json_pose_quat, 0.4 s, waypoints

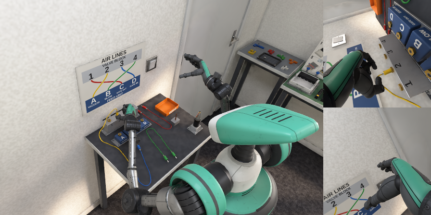R 511 -145 452, 81 55 -19, 58 -70 43, 96, tips 15 -12 123, 21 106 124, 4 106 125, -13 107 122, -28 104 102. L 675 105 127, 86 27 -44, -29 96 2, 12, tips 17 -28 106, 18 -65 108, 6 -45 65, -10 -42 58, -22 -41 52. Base. Camera -148 600 1076, 53 -51 -68, -61 -78 11
{"right": {"position": [0.511, -0.145, 0.452], "rotation": [0.045, -0.669, -0.388, -0.633], "gripper": 0.096, "thumb": [0.015, -0.012, 0.123], "index": [0.021, 0.106, 0.124], "middle": [0.004, 0.106, 0.125], "ring": [-0.013, 0.107, 0.122], "little": [-0.028, 0.104, 0.102]}, "left": {"position": [0.675, 0.105, 0.127], "rotation": [0.522, -0.119, 0.840, 0.086], "gripper": 0.012, "thumb": [0.017, -0.028, 0.106], "index": [0.018, -0.065, 0.108], "middle": [0.006, -0.045, 0.065], "ring": [-0.010, -0.042, 0.058], "little": [-0.022, -0.041, 0.052]}, "base": [0.000, 0.000, 0.000]}

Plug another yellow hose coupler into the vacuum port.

{"right": {"position": [0.511, -0.144, 0.452], "rotation": [0.044, -0.669, -0.388, -0.633]}, "left": {"position": [0.593, 0.130, 0.111], "rotation": [0.302, -0.092, 0.947, 0.059], "gripper": 0.022, "thumb": [0.017, -0.021, 0.107], "index": [0.016, -0.072, 0.108], "middle": [0.006, -0.044, 0.072], "ring": [-0.010, -0.041, 0.064], "little": [-0.021, -0.040, 0.056]}}
